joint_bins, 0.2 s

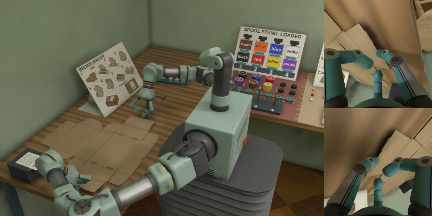R joints 68 58 -67 91 -106 96 91, 506 -281 830, 0 47 -88, 0 88 47, 13, tips 0 -5 150, 17 9 108, -16 10 108. L joints 73 59 -74 93 -102 91 94, 502 277 831, 1 -47 -88, -1 88 -47, 11, tips 0 3 148, 16 -9 108, -16 -10 108. Torso joints 267. Base. Camera -234 1002 1817, 37 -76 -54, -90 -43 -1

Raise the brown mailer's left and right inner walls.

142 122 120 137 112 140 141 24 128 129 127 128 128 128 128 128 128 142 122 121 137 112 140 143 27 128 127 127 128 128 128 128 128 128 128 128 128 128
